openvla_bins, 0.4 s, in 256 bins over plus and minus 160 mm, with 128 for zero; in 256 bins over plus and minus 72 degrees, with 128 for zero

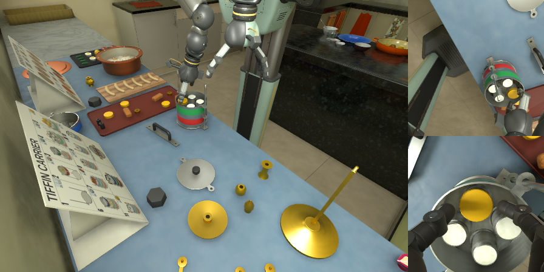R -91 -174 893, -29 70 65, 9 -65 75, 45, tips 0 -32 145, 23 103 129, 0 31 147, -23 101 131. L 99 -190 628, -2 74 67, -98 10 -14, 126, tips 0 86 139, 23 -84 140, 0 -84 140, -23 -84 140. Base. Camera 1456, 2 -75 -67

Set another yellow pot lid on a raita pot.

121 88 89 128 130 129 93 128 128 128 128 128 128 128 128 128 128 128 128 128 128 128 128 128 128 255 128 128 128 128 128 128 128 128 128 128 128 128 128 128 128
